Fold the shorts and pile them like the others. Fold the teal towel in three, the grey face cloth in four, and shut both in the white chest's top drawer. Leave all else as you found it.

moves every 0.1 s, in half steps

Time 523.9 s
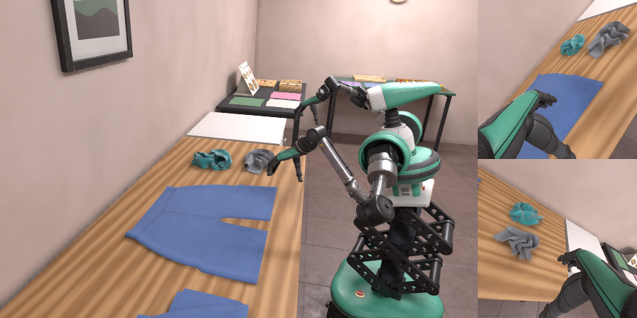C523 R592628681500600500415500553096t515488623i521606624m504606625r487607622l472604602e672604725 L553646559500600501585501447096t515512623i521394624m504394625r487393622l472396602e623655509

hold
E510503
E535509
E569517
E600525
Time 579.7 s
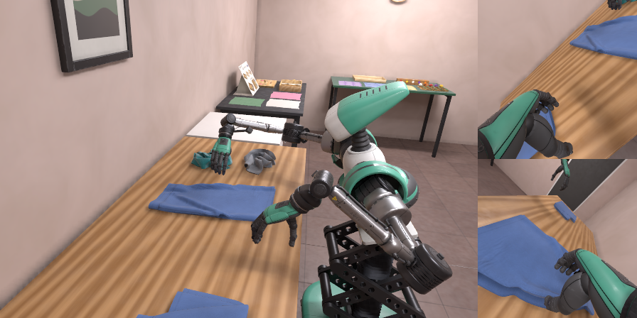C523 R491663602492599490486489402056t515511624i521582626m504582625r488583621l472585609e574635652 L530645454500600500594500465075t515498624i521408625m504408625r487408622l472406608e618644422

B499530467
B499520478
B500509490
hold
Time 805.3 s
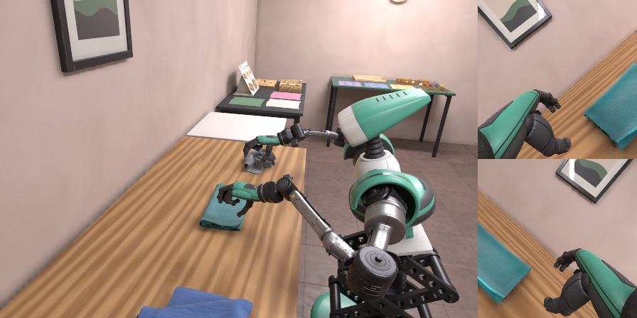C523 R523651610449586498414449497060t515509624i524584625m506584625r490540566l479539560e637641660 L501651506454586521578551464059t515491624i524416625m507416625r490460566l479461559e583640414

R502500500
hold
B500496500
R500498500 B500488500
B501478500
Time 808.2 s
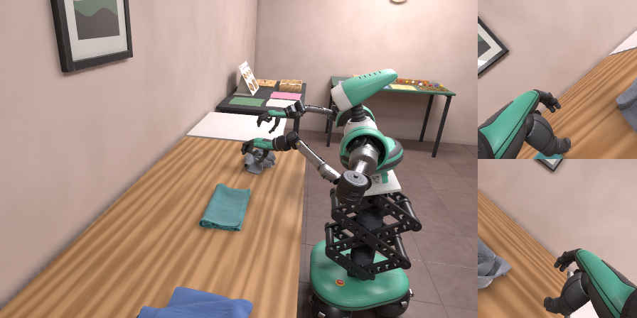C523 R544651718449586498414449496060t515509624i524584625m506584625r490540566l479539560e658641769 L522651614454586521579551465059t515491624i524416625m507416625r490460566l479461559e604640523

hold
hold
hold
hold
L505504515497502497500t500496500i500504500m500503500
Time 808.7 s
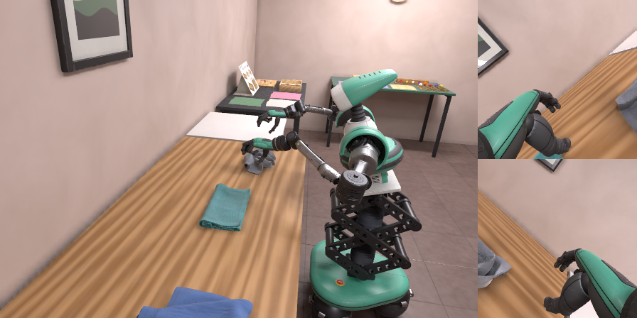C523 R544651719449586498414449496060t515509624i524584625m506584625r490540566l479539560e658641769 L522651615454586521579551465059t515491624i524416625m507416625r490460566l479461559e604640523

L509510533496504491500t500490500i500509500m500509500
L512516545493504487500t500487500i500512500m500512500
L512518545493504487500t500499500i500501500m500501500
L514522544493506485500t500493499i499503500m500503500r500500499l500500499
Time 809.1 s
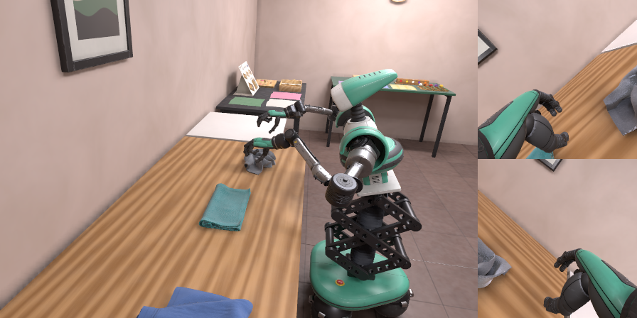C523 R544651719449586498414449496060t515509624i524584625m506584625r490540566l479539560e658641769 L524655622461590518581543461040t515481625i524426625m507425625r490460566l479461559e597647529

L514522546493506485500t500498500i500504500m500504500r500500501l500500501
L514526546493506485500t500497500i500505500m500505500r500500501
L512528547493506485500t500498500i500502500m500501500r499500500l500500501
L512532545492506483500t501489498i500505499m500504499r500500497l500500498
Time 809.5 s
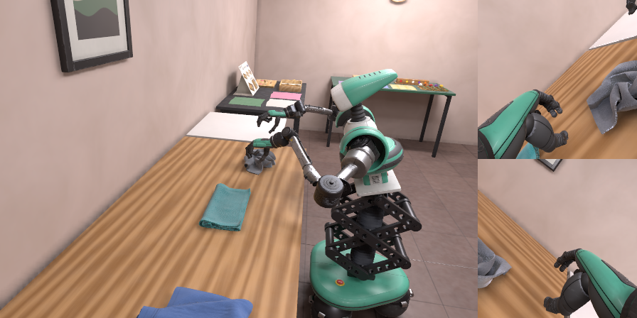C523 R544651719449586498414449496060t515509624i524584625m506584625r490540566l479539560e658641769 L527660631471595515583533455034t515478624i524429625m507428625r490460567l479461560e588652537

L512534545490506484500t500499500i500501500m500501500r500500499l500501500
L512534545490506484500t500494499i500504499m500504499r500500499l500500499
L511534543493506485500t499505501i500498501m500499501r500500501l500500501
L511536541493504485500
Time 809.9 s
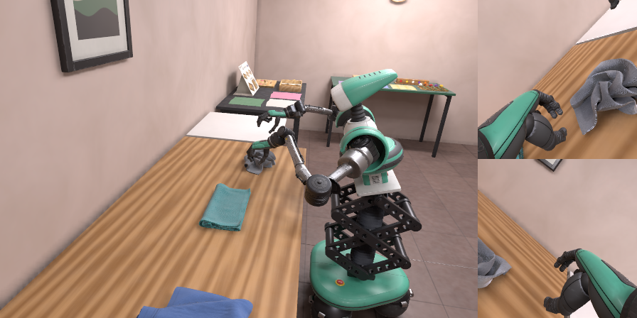C523 R544651719449586498414449496060t515509624i524584625m506584625r490540566l479539560e658641769 L530667640483598510584520450025t515472624i524432625m507431625r490460565l478461559e581656546

L510538537493504487500
L507540531493504487500
L505542522494504489500e490508521
L503540514e498506509
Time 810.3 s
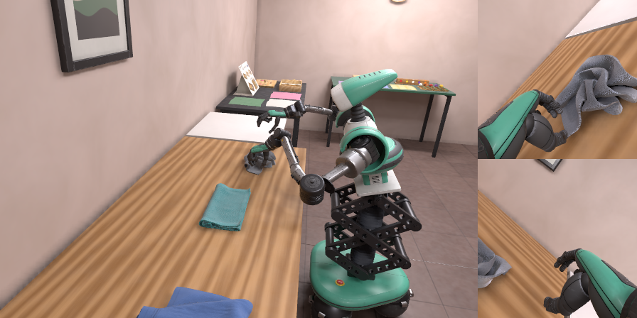C523 R544651719449586498414449496060t515509624i524584625m506584625r490540566l479539560e658641769 L532675646492600505584510447032t515477624i524430626m507430626r490460566l478461559e578659553

L501538506
L502526502500500500500
hold
hold
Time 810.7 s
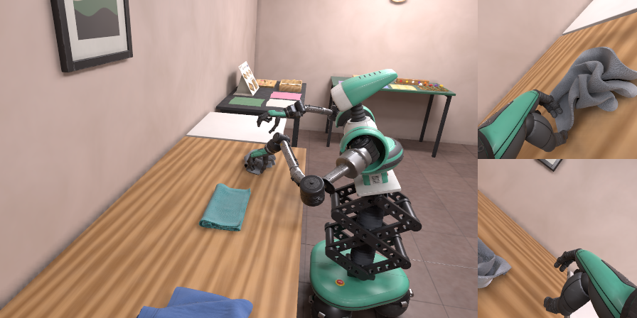C523 R544651719449586498414449496060t515509624i524584625m506584625r490540566l479539560e658641769 L532681647493600505584509447032t515477624i524430626m507430626r490460566l478461559e579660553

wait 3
L500502500
L502506502
L503510503
L503510503
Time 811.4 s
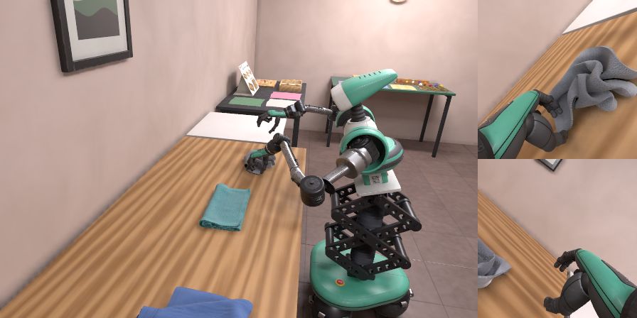C523 R544651719449586498414449496060t515509624i524584625m506584625r490540566l479539560e658641769 L532682647493600505584509447032t515477624i524430626m507430626r490460566l478461559e579660553

L502508502
L502508500
Li500500499
L500506500t501500500
hold
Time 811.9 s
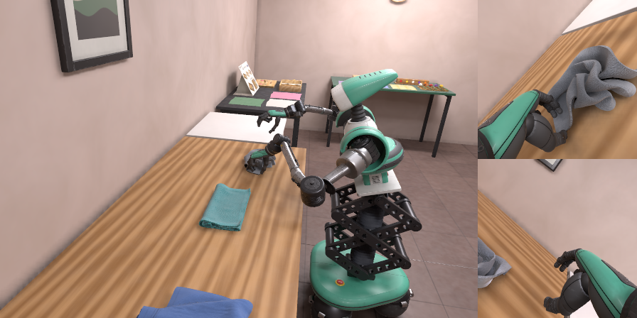C523 R544651719449586498414449496060t515509624i524584625m506584625r490540566l479539560e658641769 L532682648493600505584509447031t514476624i524430625m507430626r490460566l478461559e579661553

hold
Lt502501501
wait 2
L498506500t501495500i500503501m500506500
L497506503
L495506503t501494500i500504500m500506500
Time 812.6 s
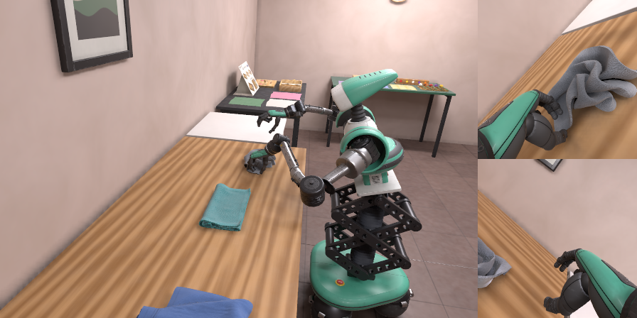C523 R544651719449586498414449496060t515509624i524584625m506584625r490540566l479539560e658641769 L532682648493600505584509447025t515474625i524432626m507435626r490460566l478461559e579661553

L495506503t501494500i500506500m500506500
L495504503t500494500i500506500m500506500
L495504503t500494500i500506500m500506500
L493506504t500494500i500507500m500506500
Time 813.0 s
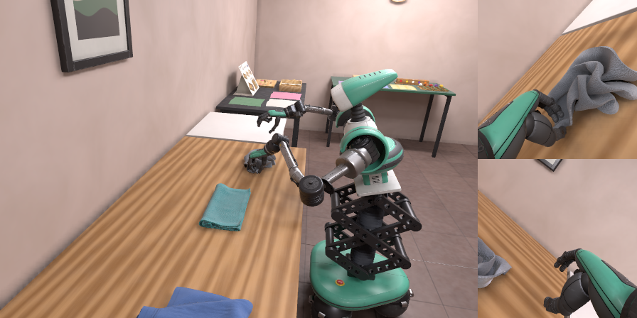C523 R544651719449586498414449496060t515509624i524584625m506584625r490540566l479539560e658641769 L531682649493600505584509447012t515468625i524439626m507441626r490460566l478461559e578661554

L495504503t500494500i500506500m500506500
L495506503t500494499i500507499m500506499
L495506503t500494499i500507499m500507499
Lt500493499i500506499m500506499
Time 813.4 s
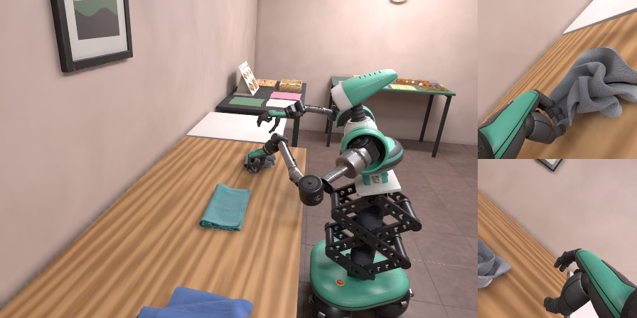C523 R544651719449586498414449496060t515509624i524584625m506584625r490540566l479539560e658641769 L530682649492600505584509447003t515465625i524446626m507447626r490460566l478461559e578661555

L496506501t500498499i500506499m499506499
L498506500i499506499m499502499
Li499506499
Lt501487497i498503499m500505498
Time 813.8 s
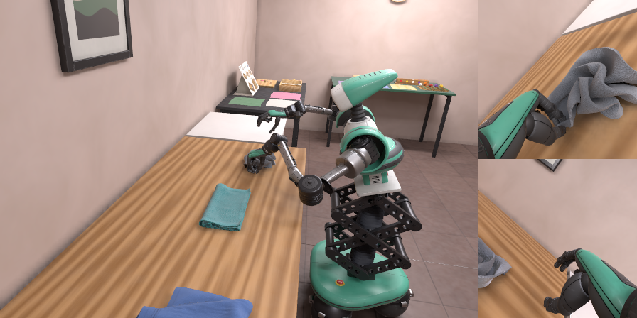C523 R544651719449586498414449496060t515509624i524584625m506584625r490540566l479539560e658641769 L529682650492600505584509447003t514467625i524450626m506449626r490460566l478461559e578661555

Lt502480494i498505497m499508496r500500497l501500497
Lt503474491i497508496m499511494
Lt503474491i498508496m499511494r500500497
Lr500500497l501499498
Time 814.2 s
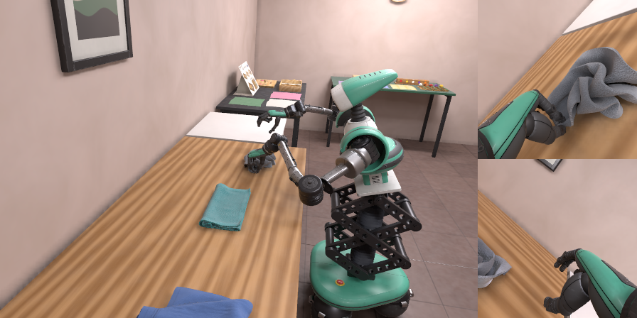C523 R544651719449586498414449496060t515509624i524584625m506584625r490540566l479539560e658641769 L530682649492600505584509447001t515467625i523452625m508449626r490460563l479461557e578661555

Lt503473490l501499498
Lm496512494r500500497l500499498
L500504500r500500497l500500498
L500496500l500500498
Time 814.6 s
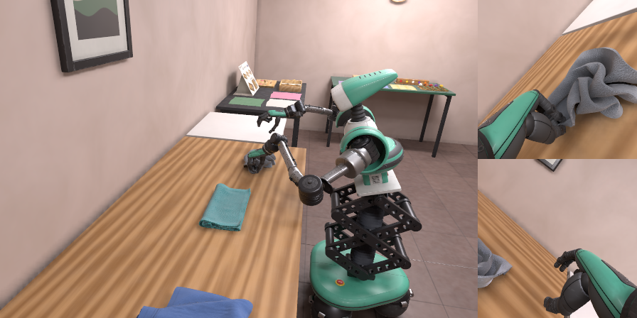C523 R544651719449586498414449496060t515509624i524584625m506584625r490540566l479539560e658641769 L530682649493600505584509447000t515466625i524452625m503453624r490460559l479460554e578661555

L500486498498500500500r500499498l500499498
L500476498500498502500r500499498l500499498
L499470496501498504500
L501468494504498507500r500499499l500499499
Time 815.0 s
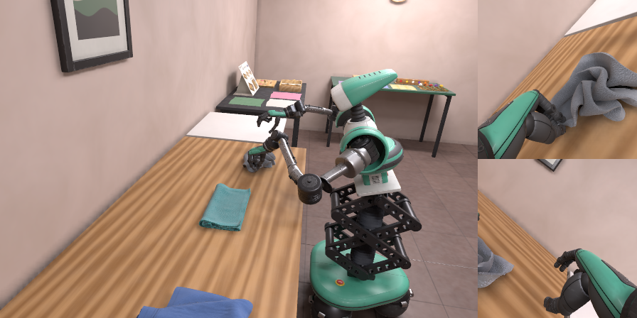C523 R544651719449586498414449496060t515509624i524584625m506584625r490540566l479539560e658641769 L529678649491599505584510447000t515466625i524452625m502453624r490459557l478459552e577660556

L502468491506498509500
L504470491506496509500r499499499
L504472491504496507500r499499499
L502472491504498507500r500498499
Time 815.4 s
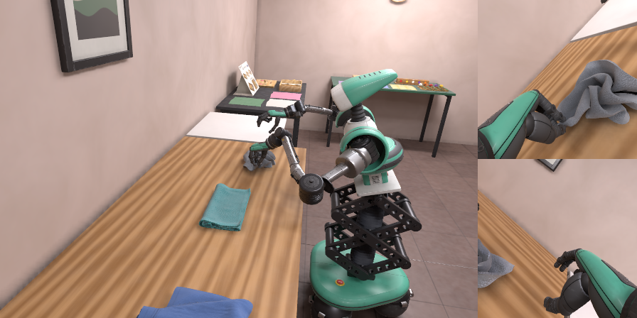C523 R544651719449586498414449496060t515509624i524584625m506584625r490540566l479539560e658641769 L530672647485598508585517450000t515466625i524452625m502453624r490458556l478458551e578659553

L502476489504498507500
Lr500499500
L502496498
hold
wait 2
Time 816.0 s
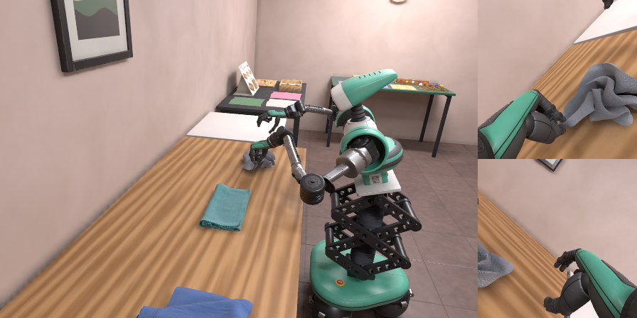C523 R544651719449586498414449496060t515509624i524584625m506584625r490540566l479539560e658641769 L530669646482598509585520451000t515466625i524452625m502453624r490457556l478458551e578658552

L500490490503500503500
L498480482505498505500
L496472474506496507500
L496472474506496507500
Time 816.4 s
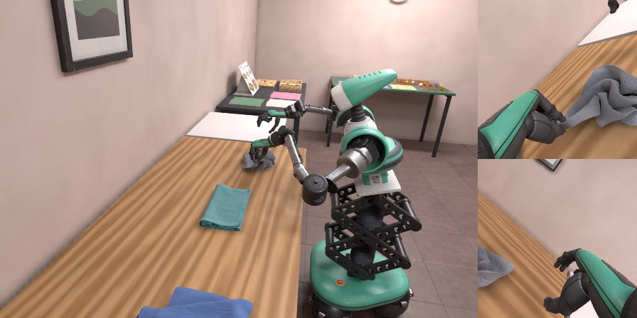C523 R544651719449586498414449496060t515509624i524584625m506584625r490540566l479539560e658641769 L529665643478597512585525453000t515465625i524452625m502453624r490457556l478458551e580657549

L496470472504496509500
L496468474506498509500
L496464472506498509500
L496464472506496509500
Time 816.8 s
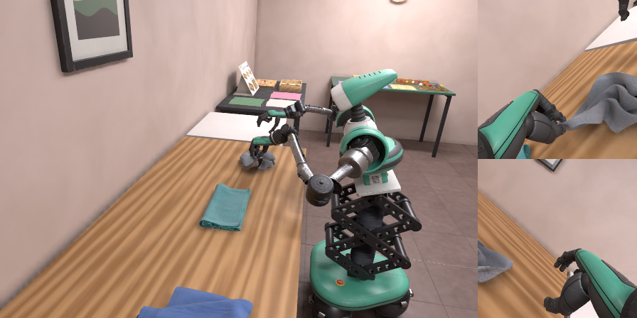C523 R544651719449586498414449496060t515509624i524584625m506584625r490540566l479539560e658641769 L528660638473595515584531455000t515465625i524452625m502453624r490457556l478458551e583655544

L496462474504496509500
L497464476504496509500e513480477
L497462476504496511500
L497462478506496511500
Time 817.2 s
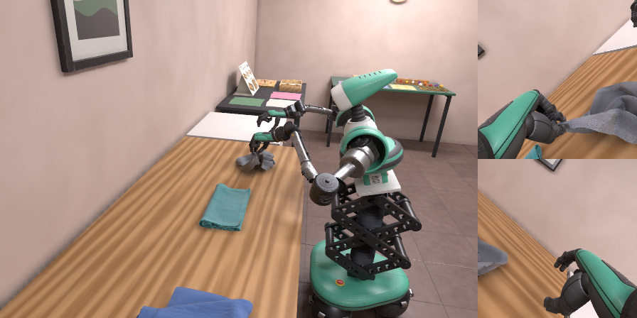C523 R544651719449586498414449496060t515509624i524584625m506584625r490540566l479539560e658641769 L527651633465592517582539459000t515465625i524451625m502453624r490457556l478458551e586651539

L498464480506496509500
L498466482504496509500
L497468484504496509500
L497470486504496507500
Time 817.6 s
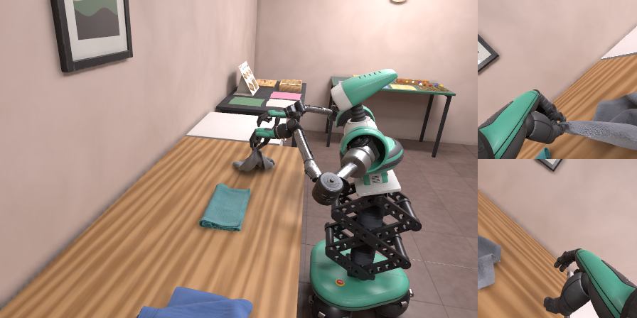C523 R544651719449586498414449496060t515509624i524584625m506584625r490540566l479539560e658641769 L526644629459589520581546463000t515465625i524451625m502453624r490457556l478458551e588649536

L500480492
hold
hold
L500500500
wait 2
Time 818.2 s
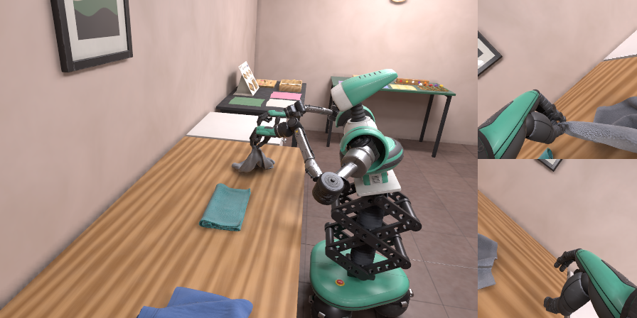C523 R544651719449586498414449496060t515509624i524584625m506584625r490540566l479539560e658641769 L526643629458589520581547464000t515465625i524451625m502453624r490457556l478458551e588648536

hold
L500488500501500504500
L500474502503502505500
L501464504504502507500
L499464506504502507500
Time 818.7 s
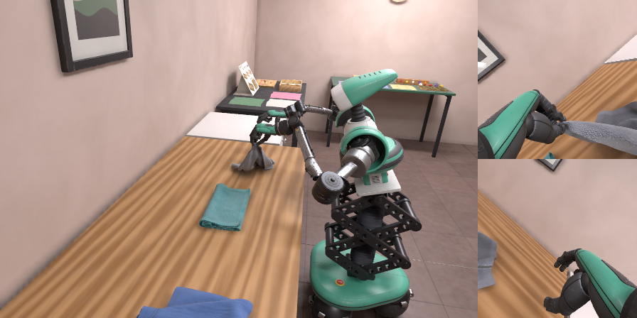C523 R544651719449586498414449496060t515509624i524584625m506584625r490540566l479539560e658641769 L526639629455587521579550464000t515465625i524451625m502453624r490457556l478458551e588648536

L500464508504502509500
L500462508504504509500
L502460508504504509500
L502460508504502509500
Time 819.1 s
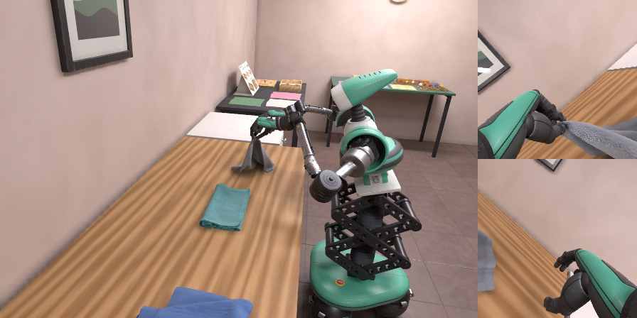C523 R544651719449586498414449496060t515509624i524584625m506584625r490540566l479539560e658641769 L526631631450583524575555463000t515465625i524451625m502453624r490457556l478458551e586647537

L503460512504502509500
L503460512504502509500i497509496
L503458512506504509500
L504458511506504509500e490488508
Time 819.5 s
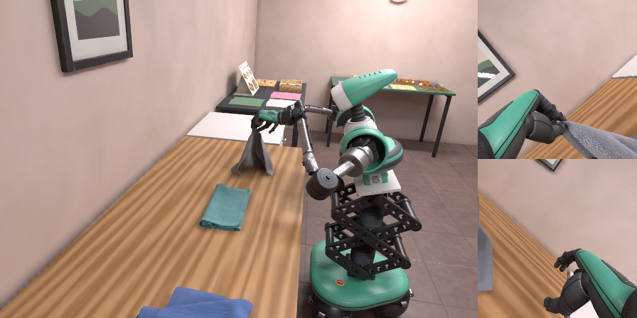C523 R544651719449586498414449496060t515509624i524584625m506584625r490540566l479539560e658641769 L526623633446579528571561464000t515465625i524451625m502453624r490457556l478458551e583646540

L505458513506504509500
L506460517504504511500
L506460519504504511500
L506462519506504509500
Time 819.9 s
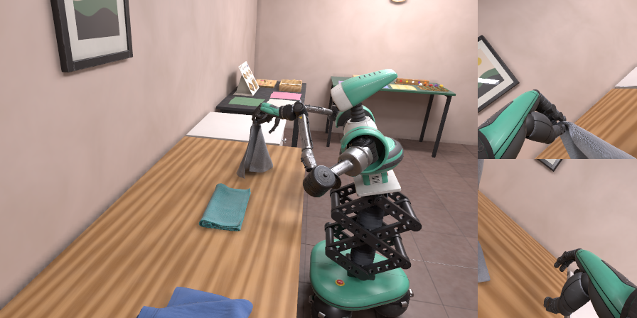C523 R544651719449586498414449496060t515509624i524584625m506584625r490540566l479539560e658641769 L527615636441574532565567464000t515465625i524451625m502453625r490457556l478458551e580644542

L506462519506504509500
L507464521506504509500
L507466521504504509500
L505466522504504507500
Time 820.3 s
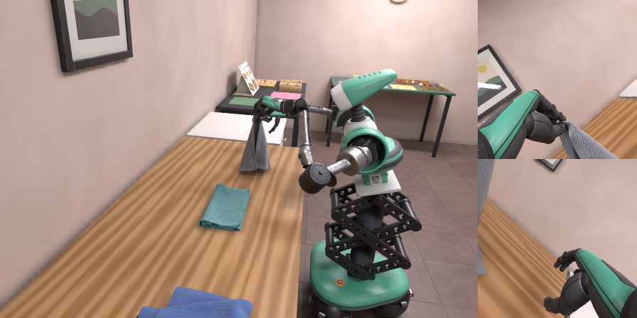C523 R544651719449586498414449496060t515509624i524584625m506584625r490540566l479539560e658641769 L528607641438570536560572465000t515464625i524451625m502453625r490457556l478458551e577643546

L507470521504504507500
L507470521506504507500
L507474521506504507500
L504474520504504507500
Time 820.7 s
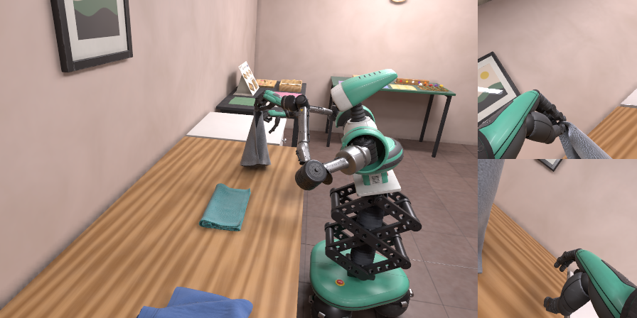C523 R544651719449586498414449496060t515509624i524584625m506584625r490540566l479539560e658641769 L529601645436565540556576466000t515464625i524451625m502453625r490457556l478458551e574642551

hold
L503492503
L502498500
hold
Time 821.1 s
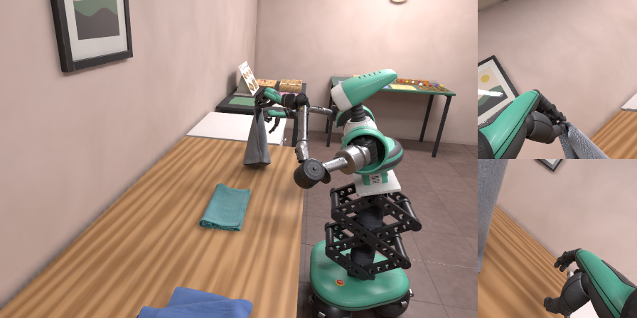C523 R544651719449586498414449496060t515509624i524584625m506584625r490540566l479539560e658641769 L529599647435564541554577465000t515464625i524451625m502453625r490457556l478458551e573642552

hold
hold
hold
hold
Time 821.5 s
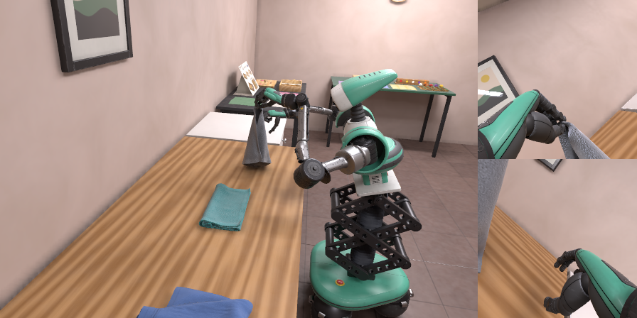C523 R544651719449586498414449496060t515509624i524584625m506584625r490540566l479539560e658641769 L529599647435564541554577465000t515464625i524451625m502453625r490457556l478458551e573642552

hold
hold
hold
hold
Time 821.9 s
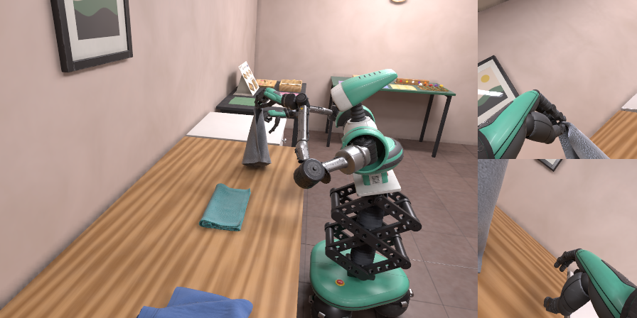C523 R544651719449586498414449496060t515509624i524584625m506584625r490540566l479539560e658641769 L529599647435564541554577465000t515464625i524451625m502453625r490457556l478458551e573642552

hold
hold
hold
hold
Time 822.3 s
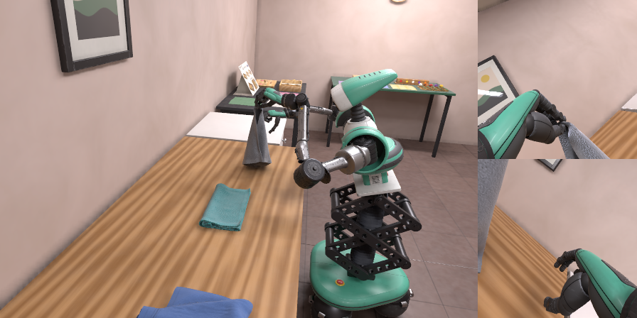C523 R544651719449586498414449496060t515509624i524584625m506584625r490540566l479539560e658641769 L529599647435564541554577465000t515464625i524451625m502453625r490457556l478458551e573642552

hold
hold
hold
hold
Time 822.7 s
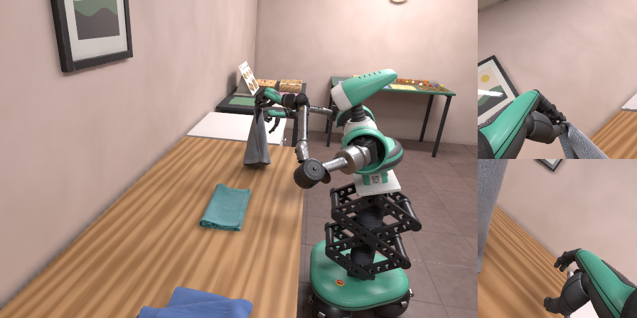C523 R544651719449586498414449496060t515509624i524584625m506584625r490540566l479539560e658641769 L529599647435564541554577465000t515464625i524451625m502453625r490457556l478458551e573642552

hold
hold
hold
hold
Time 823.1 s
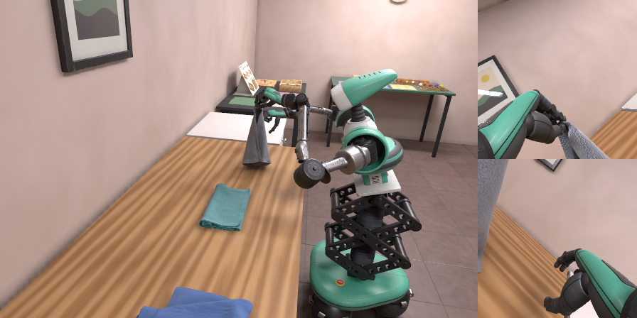C523 R544651719449586498414449496060t515509624i524584625m506584625r490540566l479539560e658641769 L529599647435564541554577465000t515464625i524451625m502453625r490457556l478458551e573642552

hold
L497488505502494502500
L494474510503488503500
L493466514503482505500
L491464514503480505500
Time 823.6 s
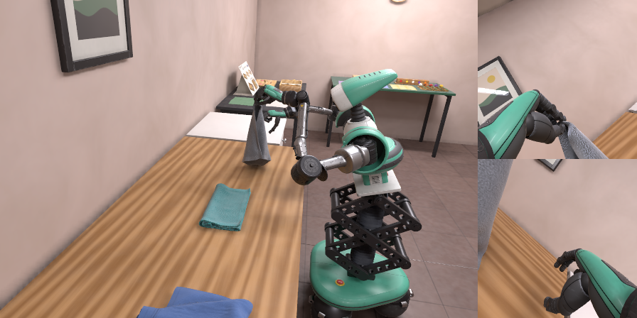C523 R544651719449586498414449496060t515509624i524584625m506584625r490540566l479539560e658641769 L528595648431562537555578470000t515464625i524451625m502453625r490457556l478458551e570639557

L488464513503480505500e480468541
L484464512503480505500e484464538
L484466512501478506500
L483466514501476506500
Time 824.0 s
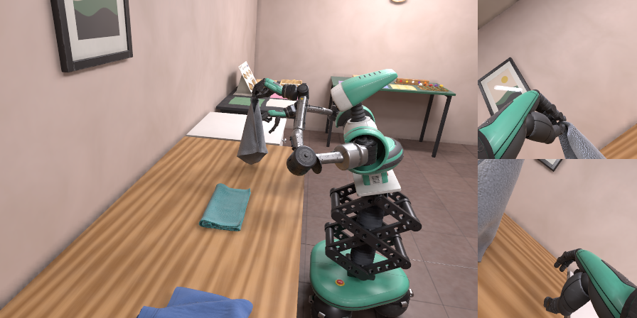C523 R544651719449586498414449496060t515509624i524584625m506584625r490540566l479539560e658641769 L525588650424559528555581480000t515464625i524451625m502453625r490457556l478458551e567633565

L483468514501476504500t503475491
L480470512501478504500
L482474510501480504500
L484478510501482504500
